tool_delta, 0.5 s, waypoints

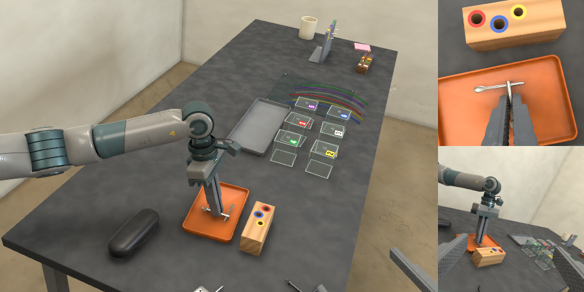R 281 559 455, -36 7 93, 88 -31 36, 128. L 63 770 809, 26 96 -9, -34 0 -94, 7. Camera 791, 5 58 82, 100 -9 0

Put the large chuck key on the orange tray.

R500500500500500500500 L500500500500500500521
